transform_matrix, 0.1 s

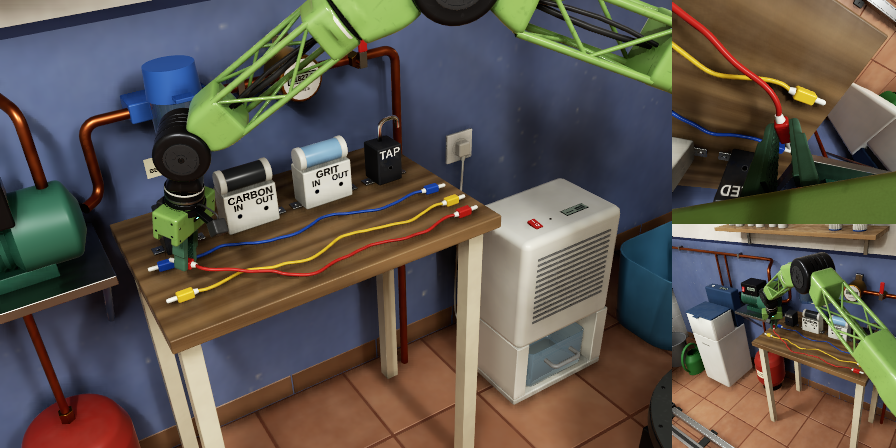R 1123 183 762, 20 -5 -98, 26 97 0, 15. Base. Camera 655 1082 1407, 18 -84 -51, -98 -17 -8
matrix: -0.945 0.255 0.204 1.123 0.250 0.967 -0.050 0.183 -0.210 0.004 -0.978 0.762; gripper: 0.015
base: 0.000 0.000 0.000

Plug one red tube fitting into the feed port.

matrix: -0.893 0.407 0.193 1.130 0.399 0.913 -0.083 0.167 -0.210 0.003 -0.978 0.759; gripper: 0.000
